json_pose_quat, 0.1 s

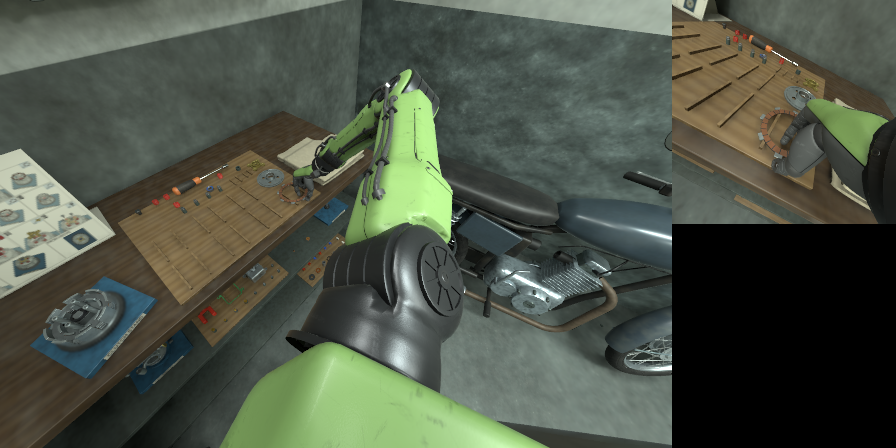R 430 -558 35, 4 20 -98, 97 -23 0, 15, tips 15 25 125, 16 67 126, 6 44 74, -10 40 66. Base. Head -66 52. Camera 80 -69 618, 25 -56 -79, -91 -41 0
{"arm": {"position": [0.430, -0.558, 0.035], "rotation": [0.065, -0.780, -0.618, -0.078], "gripper": 0.015, "thumb": [0.015, 0.025, 0.125], "index": [0.016, 0.067, 0.126], "middle": [0.006, 0.044, 0.074], "ring": [-0.010, 0.040, 0.066]}, "base": [0.000, 0.000, 0.000], "head": [-1.153, 0.909]}

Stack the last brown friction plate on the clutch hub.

{"arm": {"position": [0.429, -0.558, 0.027], "rotation": [0.048, -0.791, -0.607, -0.062], "thumb": [0.015, 0.026, 0.125], "index": [0.015, 0.067, 0.126], "ring": [-0.010, 0.040, 0.065]}}
